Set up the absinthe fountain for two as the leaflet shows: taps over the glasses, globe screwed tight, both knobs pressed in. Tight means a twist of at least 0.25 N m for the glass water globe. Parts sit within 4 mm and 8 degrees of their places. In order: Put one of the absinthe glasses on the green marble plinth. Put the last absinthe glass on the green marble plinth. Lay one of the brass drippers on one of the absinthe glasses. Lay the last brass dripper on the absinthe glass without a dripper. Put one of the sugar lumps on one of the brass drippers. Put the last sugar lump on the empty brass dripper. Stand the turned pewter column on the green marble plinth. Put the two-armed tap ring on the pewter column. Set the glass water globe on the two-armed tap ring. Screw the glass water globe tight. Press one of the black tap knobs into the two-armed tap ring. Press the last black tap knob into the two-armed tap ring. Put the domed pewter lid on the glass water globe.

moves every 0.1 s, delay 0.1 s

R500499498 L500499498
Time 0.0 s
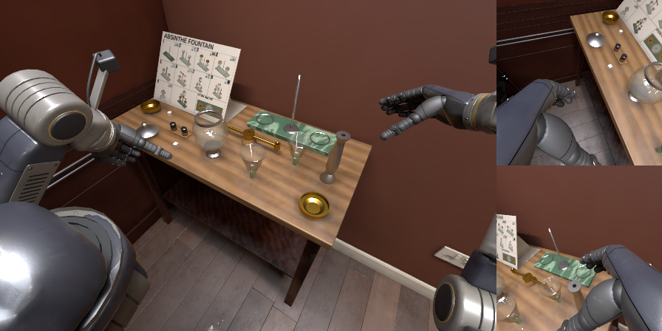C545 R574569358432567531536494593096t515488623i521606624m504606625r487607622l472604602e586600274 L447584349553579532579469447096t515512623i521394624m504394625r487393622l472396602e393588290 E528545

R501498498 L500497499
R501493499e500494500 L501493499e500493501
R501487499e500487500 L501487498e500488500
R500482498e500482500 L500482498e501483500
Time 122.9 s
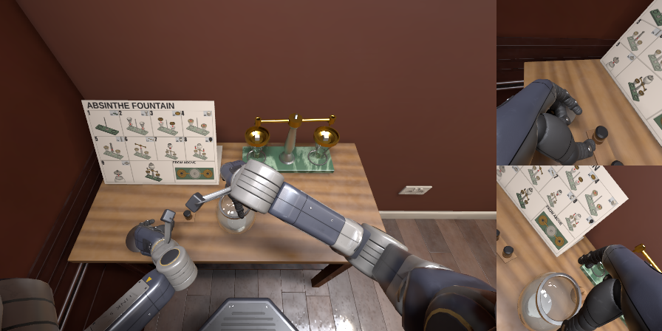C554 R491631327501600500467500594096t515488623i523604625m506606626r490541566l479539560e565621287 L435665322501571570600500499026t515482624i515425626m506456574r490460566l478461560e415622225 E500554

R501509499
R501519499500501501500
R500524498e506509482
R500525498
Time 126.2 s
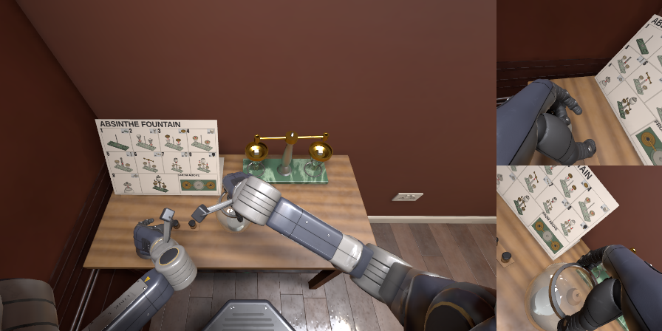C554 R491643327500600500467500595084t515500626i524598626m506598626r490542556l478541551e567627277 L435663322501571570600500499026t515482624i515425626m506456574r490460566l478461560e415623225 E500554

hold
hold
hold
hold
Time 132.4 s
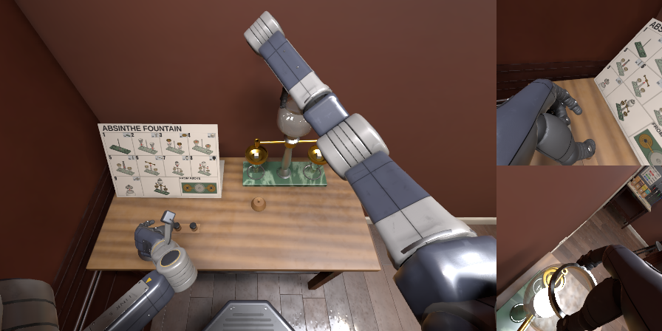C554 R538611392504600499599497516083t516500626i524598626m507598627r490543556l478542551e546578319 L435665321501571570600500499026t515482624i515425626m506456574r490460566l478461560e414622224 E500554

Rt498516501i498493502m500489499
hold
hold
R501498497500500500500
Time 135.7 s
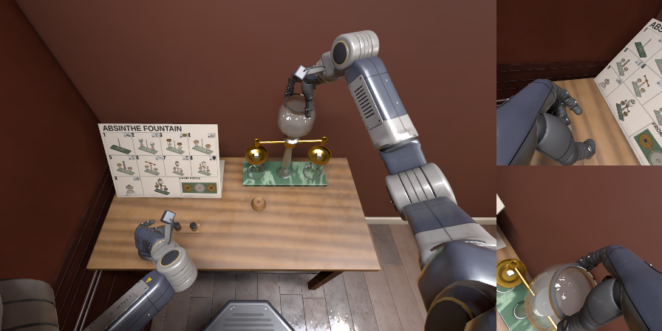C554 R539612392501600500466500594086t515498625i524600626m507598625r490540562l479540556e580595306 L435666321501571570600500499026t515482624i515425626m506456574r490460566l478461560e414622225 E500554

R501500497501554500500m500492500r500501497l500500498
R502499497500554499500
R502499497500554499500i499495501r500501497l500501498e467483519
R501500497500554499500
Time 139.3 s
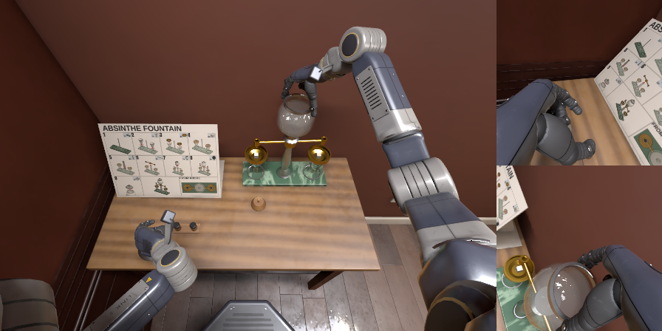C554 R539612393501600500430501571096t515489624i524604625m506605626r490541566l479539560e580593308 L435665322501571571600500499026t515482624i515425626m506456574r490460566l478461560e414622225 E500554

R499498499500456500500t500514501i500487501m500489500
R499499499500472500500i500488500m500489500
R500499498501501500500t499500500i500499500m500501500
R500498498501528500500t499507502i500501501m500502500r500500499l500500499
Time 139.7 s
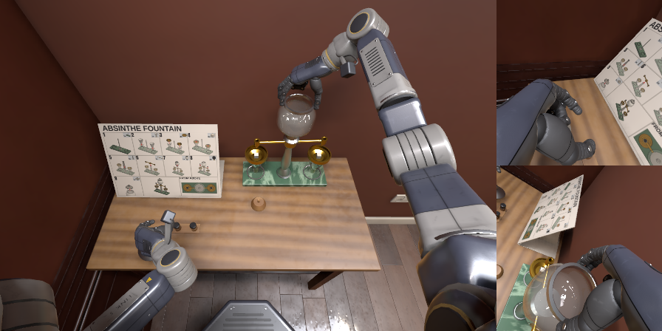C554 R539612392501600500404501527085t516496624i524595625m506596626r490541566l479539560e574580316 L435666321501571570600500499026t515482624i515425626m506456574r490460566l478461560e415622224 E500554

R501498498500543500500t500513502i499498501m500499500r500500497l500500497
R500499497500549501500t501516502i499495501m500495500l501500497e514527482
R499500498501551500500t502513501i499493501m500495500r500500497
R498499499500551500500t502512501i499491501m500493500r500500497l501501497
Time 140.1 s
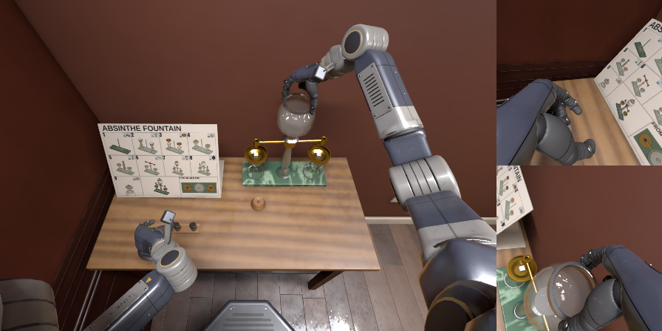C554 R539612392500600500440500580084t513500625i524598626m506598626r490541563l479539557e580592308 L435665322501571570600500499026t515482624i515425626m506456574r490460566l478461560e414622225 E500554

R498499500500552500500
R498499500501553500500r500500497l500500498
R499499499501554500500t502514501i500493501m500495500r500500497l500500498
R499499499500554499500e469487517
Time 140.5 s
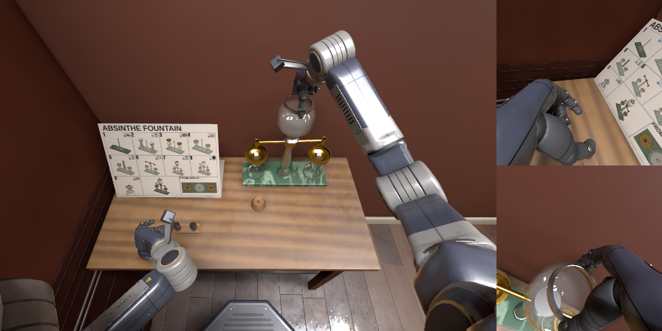C554 R539612393499600500516500599083t513498625i524596626m506597625r491541560l479539554e576596308 L435665322501571570600500499026t515482624i515425626m506456574r490460566l478461560e414622225 E500554

R499499499500554499500
R500499499500553499500r499501498l500501498
R500499499500548499500
R500498499500544499500
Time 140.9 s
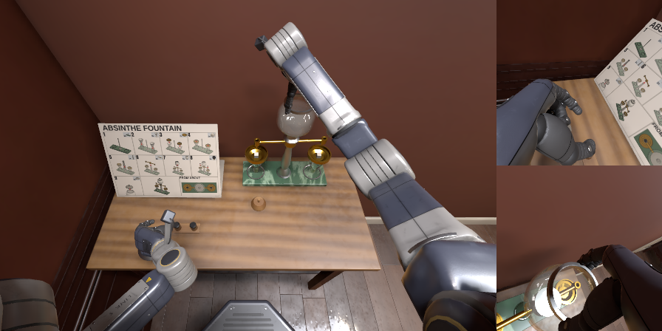C554 R539612393499600501582500557083t513499625i524597626m506597625r490541557l479540552e561589315 L435665322501571571600500499026t515482624i515425626m506456574r490460566l478461560e415622225 E500554

R500498499500538499500t501507501i500496501m500497500
R500499499500528499500t500501500i500499500m500499500r500500501l500500501
R501499498500513500500t501499500i500501500m500501500
R501499498499496500500t501497500i500502500m500502500
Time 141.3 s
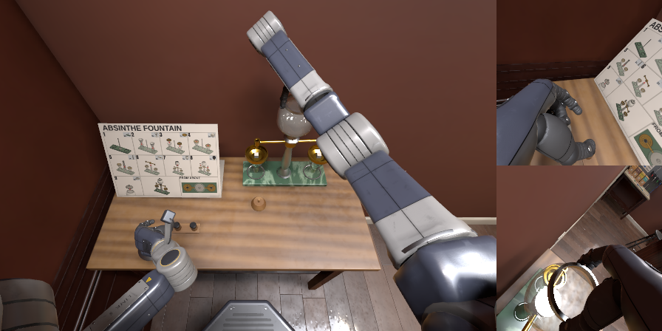C554 R539612393500600501599500511085t512498624i524598626m506598625r490541557l478541552e546578320 L435665322501571571600500499026t515482624i515425626m506456574r490460566l478461560e415622225 E500554

R501499498499481500500t501496500i500504500m500504500e519515497
R501499498500468500500t501494499i500505499m500506500r500499502l500500501
R501500498500459500500t501495499i500504499r500500503l501499504
R501500498500453500500t502496500r500499503l500499503e541526486
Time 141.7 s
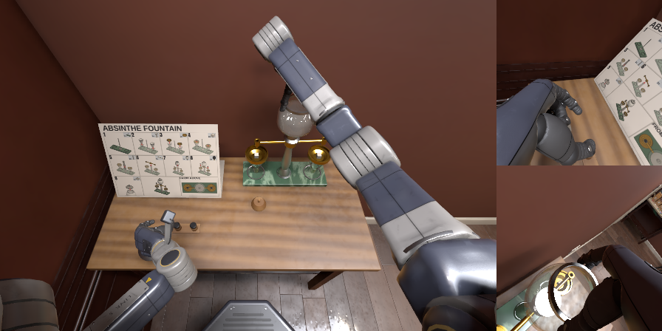C554 R539612393500600500589500545096t513492624i524603625m506603625r490540559l478540553e553584318 L435665322501571570600500499026t515482624i515425626m506456574r490460566l478461560e415622225 E500554

R501499498500449500500m501501500r500500502l500500503
R501499498500447500500t501499500r500500502l500500503
R500499499500446500500r500500502l500500502
R500499499500446500500r500500502l500500502e529506487
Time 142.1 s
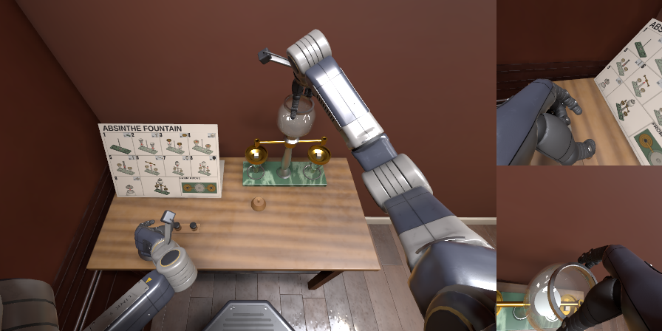C554 R539612392501600500531500595096t515490623i524604625m507605625r490540562l478540557e570595311 L435665322501571570600500499026t515482624i515425626m506456574r490460566l478461560e414622225 E500554

R501499499500447501500r500500502
R501498499500448501500r500500502l501500501
R500499500500449501500r500500502
R500499500500449501500r500500502
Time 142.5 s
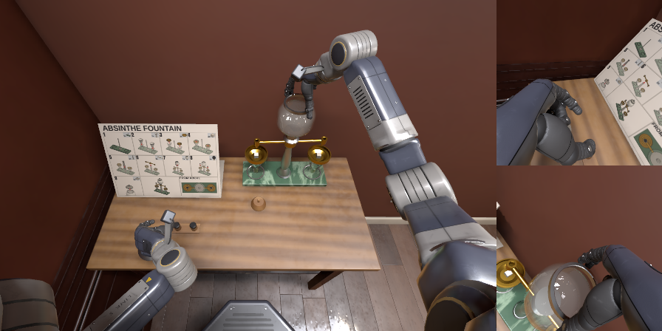C554 R539612392501600500452501588096t515489623i524604625m507605625r490540565l478540559e580595307 L435665322501571570600500499026t515482624i515425626m506456574r490460566l478461560e414622225 E500554

R500498500500449501500t500501501i500498501m500499500l500499501
R499498499500454501500t500510501i500487501m500490500
R499499499500461500500t500512501i499486501m500488500
R499499498501475500500t500512501m500488500
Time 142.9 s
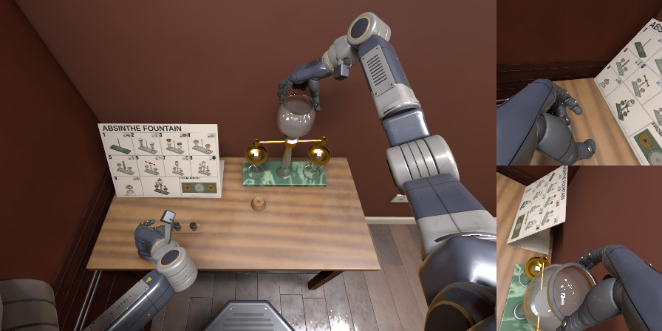C554 R539612392500600500406500534090t515493624i524596626m507599625r490540566l478539560e577584313 L435665322501571570600500499026t515482624i515425626m506456574r490460566l478461560e414622225 E500554

R499498498501490500500t499504502i499503500m500503500
Rt499510503i500501501m500502500r500500497l501501498
Rt499514502i500497502m500498500
Rt500513502r500500497l501501497
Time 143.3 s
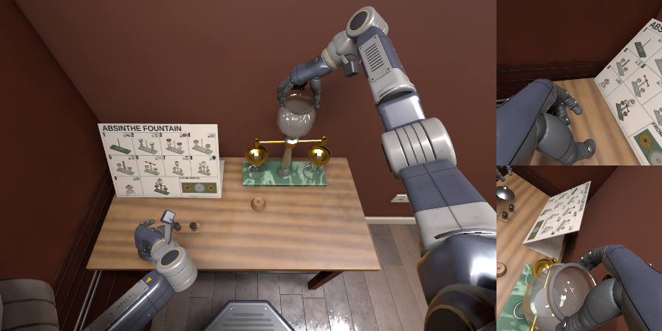C554 R539612392501600500402500519087t516495625i524597626m507598625r490540565l479539559e573577317 L435665322501571570600500499026t515482624i515425626m506456574r490460566l478461560e414622225 E500554

R499499499500501500500t500513501i499494501m500494500r500500497l501500497
R499499499500511500500r500500497
R499499499500526500500r500500497l500500498
R499499498500539500500r500500497l500500498e521531481
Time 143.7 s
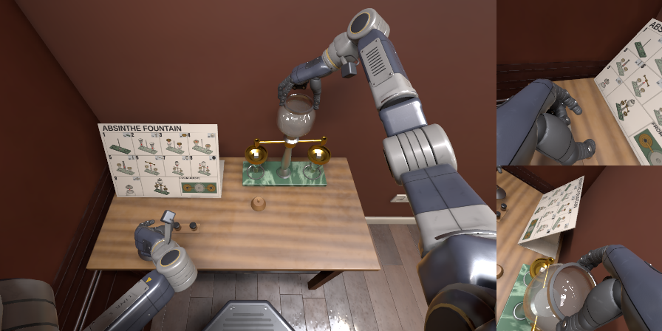C554 R539612392500600500405500531085t516497625i524596626m507597625r490540561l479540555e574580316 L435665322501571570600500499026t515482624i515425626m506456574r490460566l478461560e414622225 E500554

R500499498500547500500l500500498
R499499498500550500500r500501497l500501498
R499499498500551500500
R499499499500552500500
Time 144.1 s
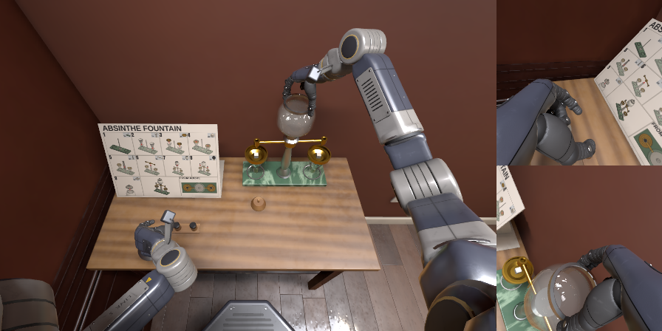C554 R539612392500600500448500585084t515498625i523597626m506597625r490541558l479540553e581593307 L435665322501571570600500499026t515482624i515425626m506456574r490460566l478461560e414622225 E500554

R499499499500553500500i500494501r500501499l500501498
R499499499499554500500
R499499499499554499500e471488517
R499499499500554499500t502511502i499494501r499501499
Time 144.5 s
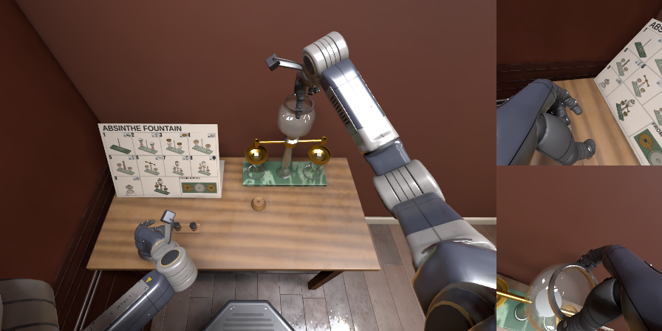C554 R539612392499600500526500597084t515498625i524597626m507597625r490542557l478542551e575596308 L435665322501571570600500499026t515482624i515425626m506456574r490460566l478461560e414622225 E500554

R499499498500554500500
R499498498499551500500t502513501i499493500m499493500r499501499
R499499498499546500500
R499499498499541500500t501510501i499494501m500494500
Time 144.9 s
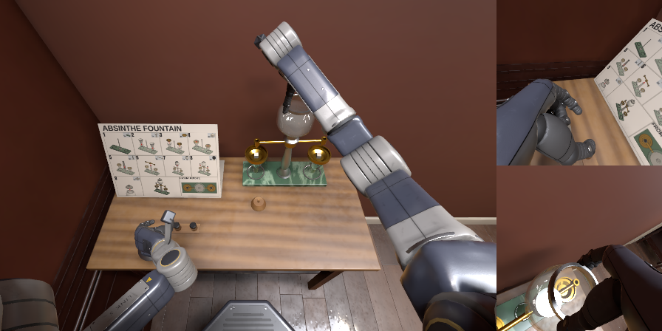C554 R539612393500600501587500550084t515498625i524597626m506597625r490542556l478542551e559588316 L435665322501571570600500499026t515482624i515425626m506456574r490460566l478461560e414622225 E500554

R499498498499532500500t501503501i500498501m500498500
R499498497499522500500t500499500i500501500m501501500
R499498497499506500500t500498500i500502500m501502500
R500498497499489500500t500497500i500503500m500503500e512507499
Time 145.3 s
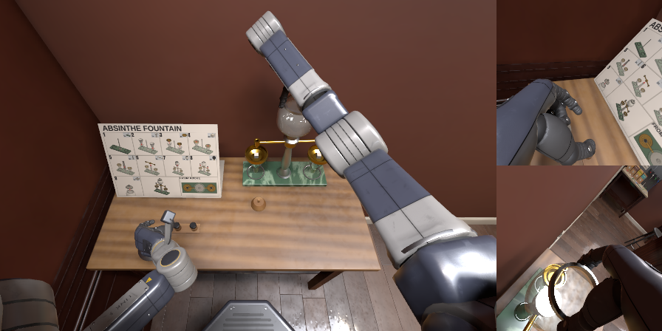C554 R539612393500600501599500511087t515497625i524599625m506599625r489543556l478542551e545577319 L435665321501571570600500499026t515482624i515425626m506456574r490460566l478461560e415622225 E500554

R501499497499473500500t500496499i500502500m500503500
R501500497500462500500t500498500
R501500498500456500500i500501500
R501500498499451500500t500499500m500502500r500499502l500499501e543522486
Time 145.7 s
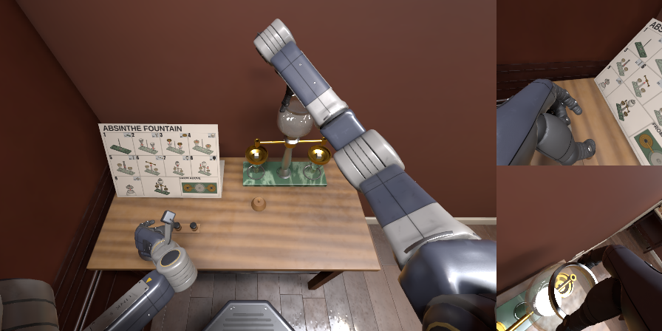C554 R538612393500600501585499553094t515494625i523602625m506603625r489543556l478542551e556586317 L435666322501571570600500499026t515482624i515425626m506456574r490460566l478461560e415622225 E500554

R501499498499448500500t500497499i500501500m500502500r500499504l500499504
R501499498500447500500t500496499i500501500l501497504
R501499498500446501500r500499506l501499505
R501499499500446501500r500500504
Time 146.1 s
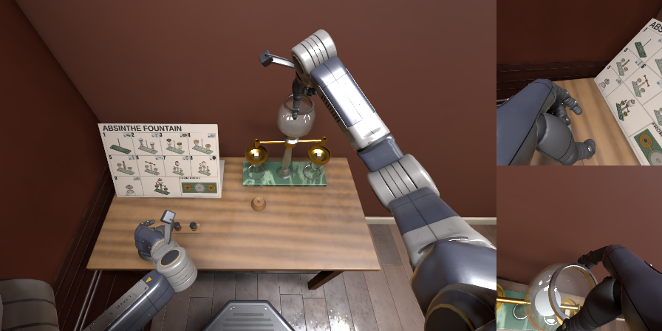C554 R538612392501600500521500598096t515491624i524603625m506604625r490541560l478539554e573594310 L435665322501571570600500499026t515482624i515425626m506456574r490460566l478461560e414622225 E500554

R501499500500447501500r500500503l500500503e520496494
R501499499500448501500t500499500i500502499r500500502
R501499500500449501500r500500502l500500502
R500499500500449501500
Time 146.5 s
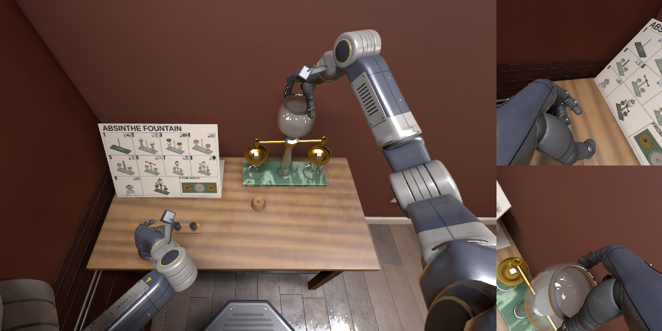C554 R539612392501600500443501582096t515489623i523602626m506604625r490541564l478539558e581594307 L435665322501571571600500499026t515482624i515425626m506456574r490460566l478461560e414622225 E500554

R500498499500451501500t500506501i501502499m500494500r500499502
R500498499500458500500t500514501m500488500l501500501
R499498499500472500500m500488500
R500499498500501500500t500501500i500502499m500502500
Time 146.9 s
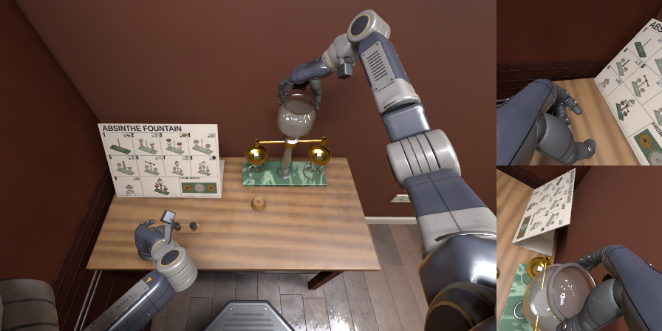C554 R539612392501600500404501529087t515497624i524600626m506597625r490540566l479539559e576582314 L435665322501571570600500499026t515482624i515425626m506456574r490460566l478461560e414622225 E500554

R500499498501528500500t499506502i500499500m500501500r500500498l500500498
R500499498501543500500t501513503i500497501m500498501r500500497
R500499498500549500500t502515503m500495501l501500497e515525482
R499499498500551500500t502515501i499496500m500495500r500500497l501501497
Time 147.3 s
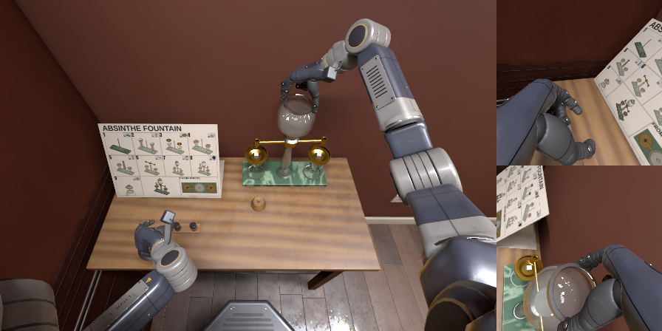C554 R539612392501600500426500567086t514498625i524599626m506598626r490540564l478539558e580589310 L435665322501571571600500499026t515482624i515425626m506456574r490460566l478461560e414622225 E500554

R498499499500551501500t502512501i499495501m500494500r500500497
R498500499501552501500i499494501m500493500r500500497l500500498
R498499499501553500500r500500497l500500498
R498499499500554500500t502512501m500493500l500500498
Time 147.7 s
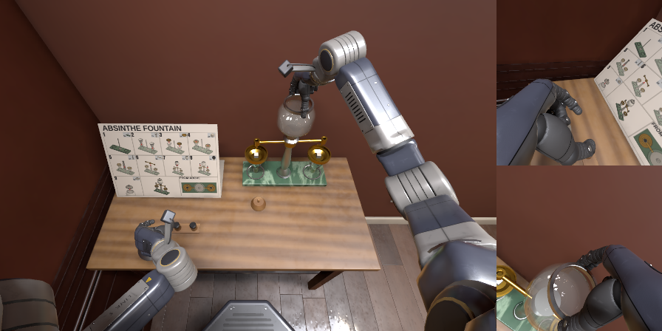C554 R539612392500600500495500600084t514499625i524599626m506598626r490540561l479540555e580595307 L435665322501571570600500499026t515482624i515425626m506456574r490460566l478461560e414622225 E500554

R499499499500554500500r500501497l500501498e468486518
R499499499500554500500
R499499499500553499500
R499499499500548499500r500501499l500501498
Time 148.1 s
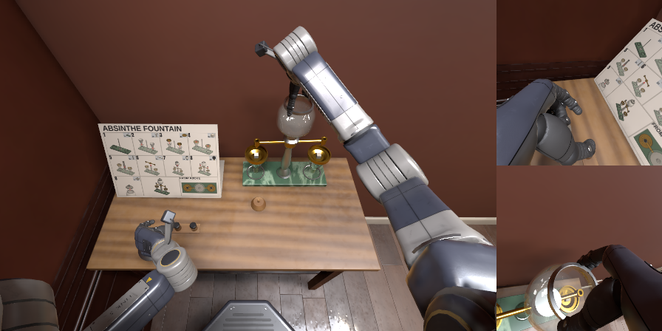C554 R539612393499600501570500571084t515499625i524598626m506598625r490541558l478541552e567591313 L435666322501571570600500499026t515482624i515425626m506456574r490460566l478461560e414622225 E500554

R499499499500544500500
R499499499499538500500t501507501i500497501m500496500l500500499
R499499498499528499500t501501500i500499500m500499500r500499501l500499501
R499499498500517499500t501498500i500501500m500501500
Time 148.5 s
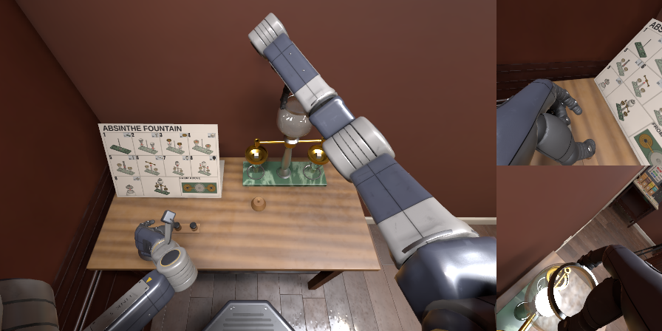C554 R539612393500600501598500518085t514499625i524599626m506598625r490541557l478541551e549580319 L435666322501571571600500499026t515482624i515425626m506456574r490460566l478461560e415622225 E500554

R500499497500507500500t501497500i500502499m500502500
Rt501496500i500503499m500503500
Rm500503500
Rt500498500m500503500
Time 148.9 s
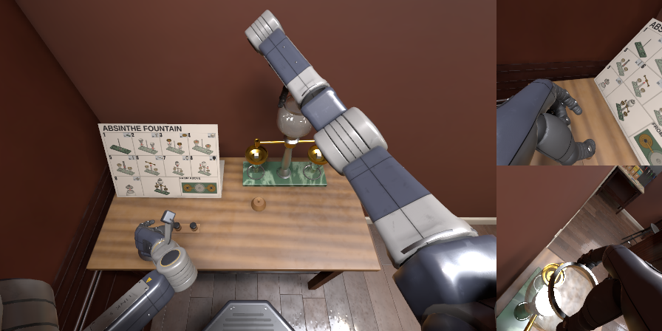C554 R538612393500600501600499508092t515495625i524602625m506601625r490540558l478541552e544575320 L435666321501571570600500499026t515482624i515425626m506456574r490460566l478461560e415622225 E500554

Rt500497499i500501500m500503500r500500502l501499503
Rt500496499r500500504l501499504
R501499498i500501500r500499504l500499502
Rr500500502l500500502
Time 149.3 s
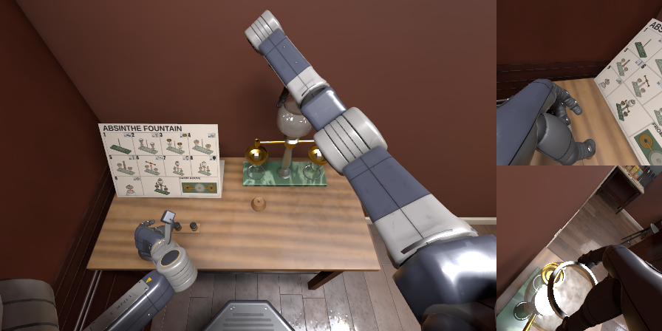C554 R538612392501600501600499508096t515491624i524604625m506605625r490540561l478540555e544575320 L435666322501571570600500499026t515482624i515425626m506456574r490460566l478461560e415622225 E500554

Rt500499500r500500502l500500502
Rt500499500r500500502
Rr500500502l501500502
Rr500500502
R502500499499494500500r500500502l500500502
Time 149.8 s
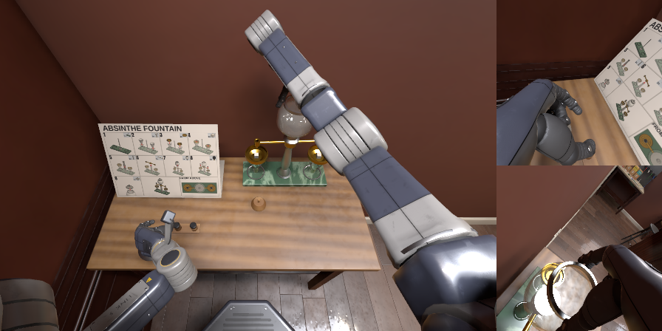C554 R538612392501600501600499508096t515490624i524604625m506605625r490540564l478539557e544575320 L435666322501571570600500499026t515482624i515425626m506456574r490460566l478461560e415622225 E500554

R503501499499485501500
R503501499500473501500l500500501e532524495
R502500499500462500500
R501499498500456500500
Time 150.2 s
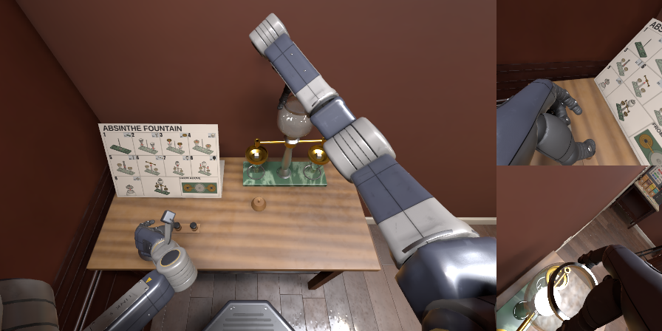C554 R539612393500600500595500530096t515489623i524604625m506605625r490540566l478539559e552581319 L435666322501571570600500499026t515482624i515425626m506456574r490460566l478461560e415622225 E500554

R501499498500451501500
R501500498500448501500e542520482
R500499498500447501500
R500499499500446501500
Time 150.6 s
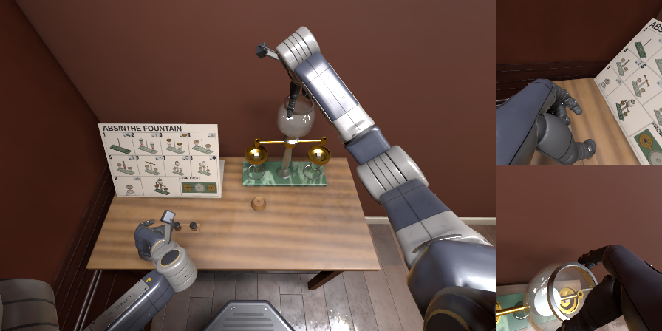C554 R539612392500600499550500587096t515489623i524604625m506605625r490540566l479539559e570593312 L435665322501571570600500499026t515482624i515425626m506456574r490460566l478461560e414622225 E500554

R500499499500446501500
R500499499501447501500e520497494
R501499500501448501500
R501499500500449501500
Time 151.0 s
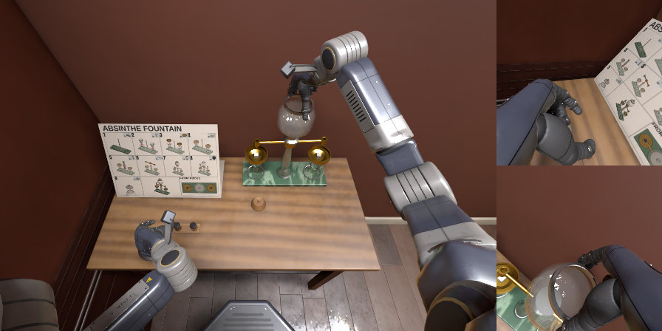C554 R539612392501600499470501595096t515489623i524604625m506605625r490540566l479539559e581595307 L435666322501571570600500499026t515482624i515425626m506456574r490460566l478461560e414622225 E500554

R500499500500449501500
R499498499500451501500t500509501i500494501m500495500
R499498499500457501500t500514501i500488501m500488500
R499498499501472501500i500489500
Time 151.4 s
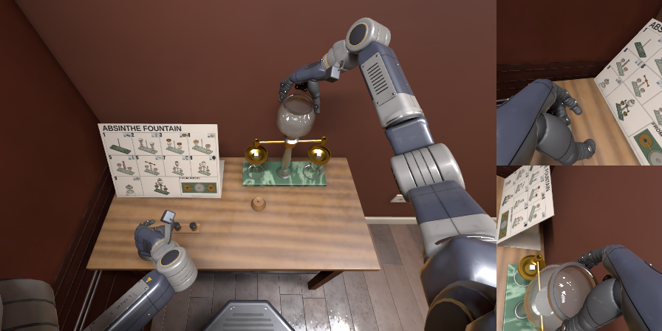C554 R539612392501600499412501547096t515491624i524602625m506604625r490540566l479539559e579585312 L435665322501571571600500499026t515482624i515425626m506456574r490460566l478461560e414622225 E500554

R500499498501502500500t499500500i500502500m501501500
R501498498500528499500t499507501i500502500m500502500r500501499
R501498498500543500500t500513502i499498501m500498500r500500497l500500497
R500499498500549500500t501515502i499493501m500493500l501500497e515526481
